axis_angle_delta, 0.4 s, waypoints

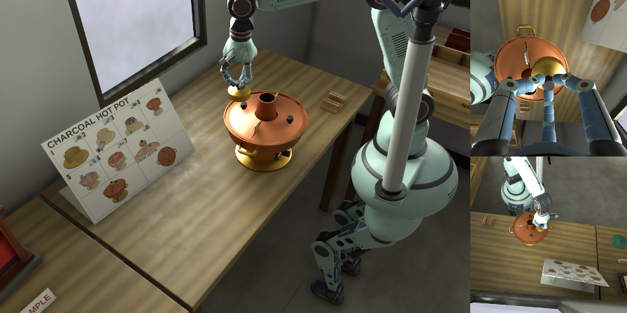R 408 271 1170, 2 1 -100, 92 -39 1, 16, tips 0 -15 146, 14 7 146, -15 9 146. Base. Camera -180 1103 1888, 41 -57 -71, -81 -59 0

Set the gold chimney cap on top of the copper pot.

position: -4.7 -7.1 -1.9; rotation: -0.73 0.68 -0.13 0.4; gripper: 0.2; thumb: 0.0 1.5 -0.8; index: -2.0 -1.1 -1.2; middle: 2.0 -1.0 -1.2
base: 0.0 0.0 0.0
